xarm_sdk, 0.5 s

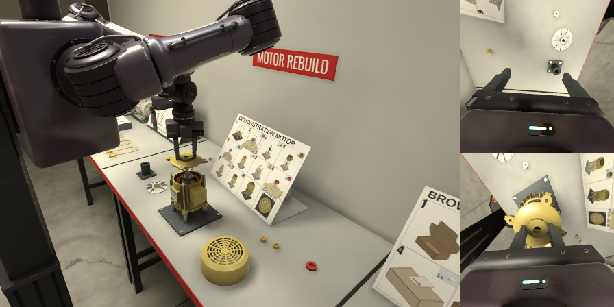R 358 -39 238, 0 1 -100, 88 -48 0, 43. L 477 242 241, 0 0 -100, -99 11 0, 110. Base. Camera -110 -711 635, 64 64 -43, 71 -70 2
right.set_servo_cartesian([358.0, -39.0, 238.3, -179.8, -0.3, 61.2])
right.set_gripper_position(333)
left.set_servo_cartesian([476.6, 242.1, 240.5, 179.9, -0.1, -96.1])
left.set_gripper_position(850)
base.move(0.0, 0.0, 0.0)

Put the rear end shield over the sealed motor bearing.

right.set_servo_cartesian([358.7, -38.1, 208.5, -179.8, -0.3, 60.7])
right.set_gripper_position(258)
left.set_servo_cartesian([476.6, 242.1, 240.6, 179.8, 0.0, -96.1])
base.move(-0.2, 0.1, 0.0)
